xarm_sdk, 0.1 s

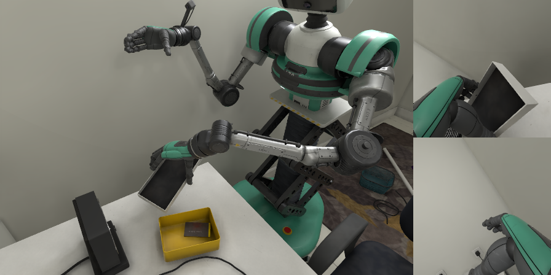R 582 -161 427, 59 79 -16, 80 -53 28, 96, tips 15 -12 123, 21 106 124, 4 106 125, -13 107 122, -28 104 102. L 631 51 127, 22 -11 -97, -46 86 -20, 96, tips 15 11 123, 21 -105 125, 4 -96 126, -13 -96 122, -27 -93 108. Camera 862 578 667, -44 -67 -59, -84 54 1
right.set_servo_cartesian([582.3, -161.1, 426.8, 120.2, -71.1, 114.7])
right.set_gripper_position(850)
right.move_thumb(14.9, -12.0, 123.1)
right.move_index(21.1, 105.6, 124.2)
right.move_middle(3.9, 106.3, 125.3)
right.move_ring(-12.6, 106.7, 121.6)
right.move_little(-28.1, 104.4, 102.2)
left.set_servo_cartesian([631.5, 50.7, 127.3, -168.4, 7.9, -150.2])
left.set_gripper_position(850)
left.move_thumb(15.5, 11.4, 123.3)
left.move_index(20.9, -104.7, 124.6)
left.move_middle(3.9, -96.2, 125.5)
left.move_ring(-12.6, -96.2, 122.0)
left.move_little(-27.0, -93.2, 107.7)

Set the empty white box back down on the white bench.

right.set_servo_cartesian([582.2, -161.2, 426.8, 120.1, -71.1, 114.8])
left.set_servo_cartesian([622.7, 44.8, 118.1, -170.2, 13.8, -157.6])
left.set_gripper_position(727)
left.move_thumb(15.4, -4.7, 126.9)
left.move_index(20.6, -98.3, 126.7)
left.move_middle(3.8, -89.9, 125.5)
left.move_ring(-12.5, -94.9, 122.4)
left.move_little(-27.4, -94.5, 106.9)
